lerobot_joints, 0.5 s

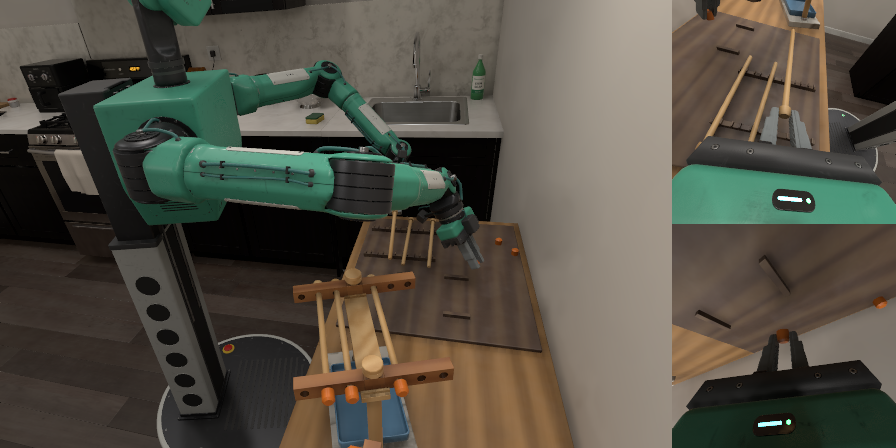R joints 90 22 -114 83 60 -73 110, 732 -165 908, 43 -31 -85, 62 79 3, 17. L joints 90 41 -125 88 -11 45 -109, 577 117 908, -17 -83 -53, -98 19 1, 17. Torso joints 681. Base. Camera 427 -956 1504, -3 86 -51, 100 -2 -8
{"right_j1.pos": 90.3, "right_j2.pos": 22.2, "right_j3.pos": -114.1, "right_j4.pos": 82.6, "right_j5.pos": 59.6, "right_j6.pos": -72.6, "right_j7.pos": 110.3, "right_grip.pos": 15, "left_j1.pos": 90.4, "left_j2.pos": 40.7, "left_j3.pos": -125.0, "left_j4.pos": 88.2, "left_j5.pos": -11.0, "left_j6.pos": 44.8, "left_j7.pos": -108.5, "left_grip.pos": 15, "t1.pos": 680.6, "forward.pos": 0.0, "left.pos": 0.0, "turn_left.pos": 0.0}

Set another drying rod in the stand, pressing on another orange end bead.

{"right_j1.pos": 94.8, "right_j2.pos": 42.5, "right_j3.pos": -107.7, "right_j4.pos": 90.0, "right_j5.pos": 82.2, "right_j6.pos": -76.1, "right_j7.pos": 100.0, "right_grip.pos": 0, "left_j1.pos": 97.1, "left_j2.pos": 37.5, "left_j3.pos": -126.0, "left_j4.pos": 103.0, "left_j5.pos": -9.5, "left_j6.pos": 26.3, "left_j7.pos": -98.7, "left_grip.pos": 0, "t1.pos": 676.9, "forward.pos": -0.2, "left.pos": 0.0, "turn_left.pos": 0.0}
